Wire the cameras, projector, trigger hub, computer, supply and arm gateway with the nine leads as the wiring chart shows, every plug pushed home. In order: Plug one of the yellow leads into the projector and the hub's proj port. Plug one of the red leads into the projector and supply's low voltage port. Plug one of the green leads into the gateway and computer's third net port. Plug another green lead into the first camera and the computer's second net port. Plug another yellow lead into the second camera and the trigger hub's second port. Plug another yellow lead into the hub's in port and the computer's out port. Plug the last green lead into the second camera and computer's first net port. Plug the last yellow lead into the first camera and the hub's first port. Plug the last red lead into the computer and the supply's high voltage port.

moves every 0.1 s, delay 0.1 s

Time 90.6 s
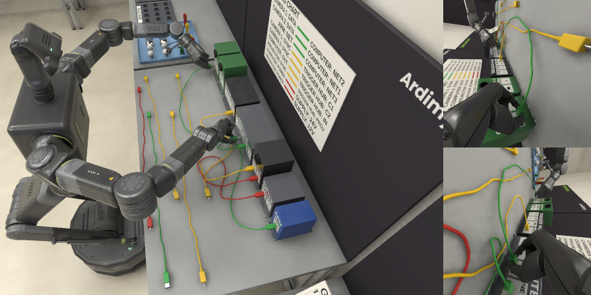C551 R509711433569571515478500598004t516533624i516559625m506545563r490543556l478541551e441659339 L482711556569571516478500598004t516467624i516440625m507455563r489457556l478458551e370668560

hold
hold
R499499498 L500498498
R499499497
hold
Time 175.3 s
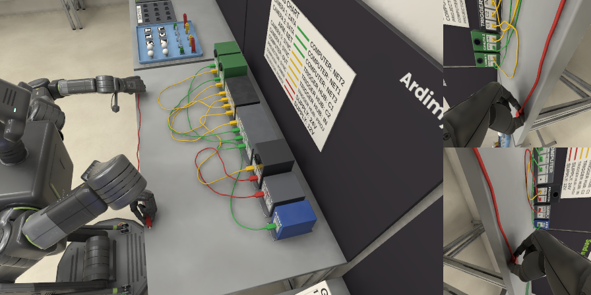C551 R435720352525571434593500536003t515533624i516559626m506544571r490540563l479539557e439632333 L398720519486571569402499481004t515467624i516441625m506456571r490460563l479461557e305696489

Rt501511497i502488496m500500497l500500498 Lm500500497r500500497
Rt501514496i502486495m500500497r500500497l500500498 Lm500500497r500500497l500500498
Rt501516495i502484494m500500497l500500498
R501499500t502518494i503482493m500500497r500501497l500501498 L501497499m500500497r500499498l500499498
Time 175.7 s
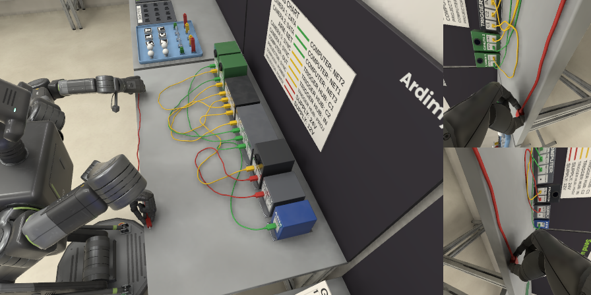C551 R435720352525571434593500536003t515533625i516559626m506544568r490540560l479539554e439632333 L398720519486571569402499481004t515467624i516441625m506456568r491460559l479460554e305696489

R502492500t501513496i502487496m500500497l500501498 L503491496
R504483501500499500500t501509497i501491497m500500497 L506482492500501500500
R509476500500494500500m500501498r500501499l500501499 L513476484500507500500m500499498r499499499l500499499
R515474500500488500500 L520473476500513500500e513492509
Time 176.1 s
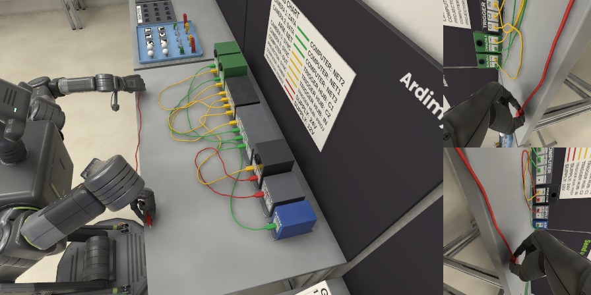C551 R436717352526571434593500537004t515533625i516559626m507544564r490541557l479540552e439630331 L400716517487571569402499482004t515467624i516441625m506456565r491459558l479459552e306695490

R521475500500484500500t502510498r499502499l500501500 L528474468500518500500e516489512
R526477500500482500500i502490497 L534475462500520500500e523485515
R529481500501482500500t502512497i502488496 L538480459500520500500
R531482499501482500500t501514496i502486496m500500499 L540483458500519500500
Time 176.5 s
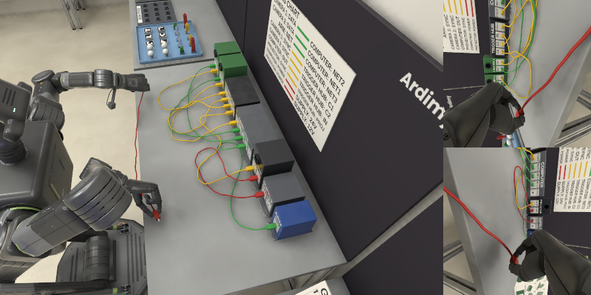C551 R445708353538571440584501555004t516532625i516559626m507545564r490543557l478541551e436623317 L411707505503571570400499505005t515467624i516441625m507455564r490458557l479458551e312691494

R531486499501483500500t501516495i502485495e492497454 L540486457500517500500i501506498r500499499
R532488499500484500500t502518494i503483494l500500499 L541488456500516500500
R532490500500485500500t502519493i503482492 L541490456499516499500
R532491500500486500500 L541492457499515499500t502491497i501508498
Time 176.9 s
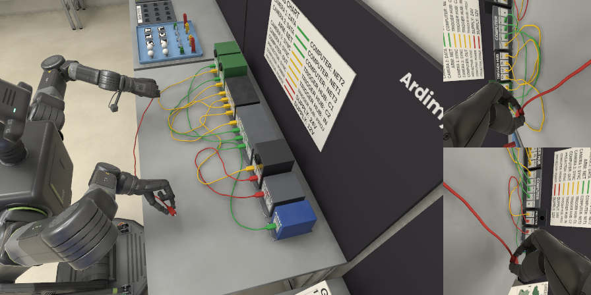C551 R457703354550571450570501572004t515533625i516558626m507545563r490543556l478542551e434621299 L427702489518571568404499527005t515467624i516440625m507455564r490458557l479458551e326677501

R532493499501486500500i503482493 L541493457499515500500t502490497i501509497m500500499
R532494499501486500500e500521462 L542493456500515500500t502488496i502511496
R532495498501487500500e500523464 L542494456500515500500t501487496i502513496r500499499
R532496499501487499500e501525468 L542495456500514499500t501485495i502515495
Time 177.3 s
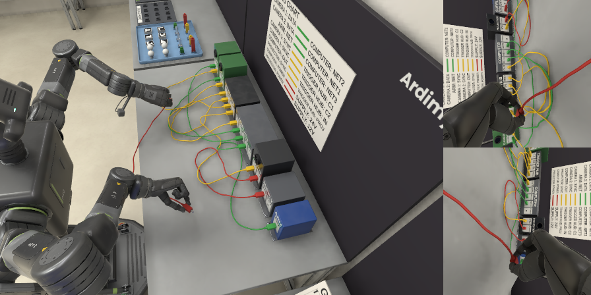C551 R469700354558571460556501583003t515533624i516559626m507545563r490543556l478542551e432626285 L443700473531571563411499545004t516466624i516440625m507455563r490458556l479458551e344662503

R532497499501487499500e500525471 L541496457499514499500t502484494i503516494
R532498499500487499500e500523476 L541497457499514499500
R532499499500487500500e499519479 L541498457500514499500
R532500499500487500500e500520482 L541500457500515499500
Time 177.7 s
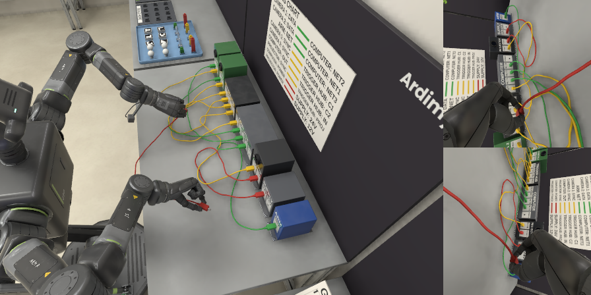C551 R482700354564571470541501591003t515533624i516559626m507545563r490543556l478542551e433635274 L460699456542571556420500560003t516466624i517441625m507455563r490457556l479458551e363651499

R532500499501486500500e500519485 L541500457500515499500
R532502499501486500500 L541501458500515500500
R532502499501486500500e502514493 L541502459500515500500
R532504499500486500500e504513497 L541504460499516499500
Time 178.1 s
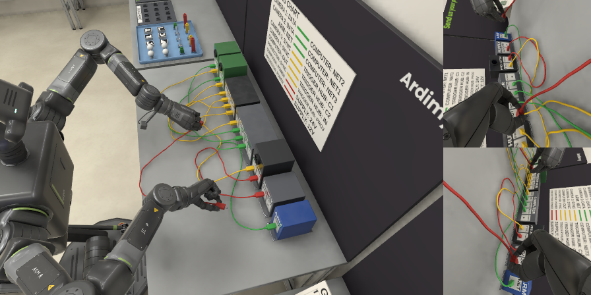C551 R495700355568571483524500597003t515533624i516559626m507545563r490543556l478542551e433641269 L476700440552571547433499575003t516466624i517441625m507455563r490457556l479458551e381645491

R533506500500485500500e506513500 L542505460499517499500
R534507500500484499500e508513504 L542506461500517499500
R532507500501484499500e509516504 L540507466500517499500
R530507500501484499500e511524504 L536508471500517499500e529500472
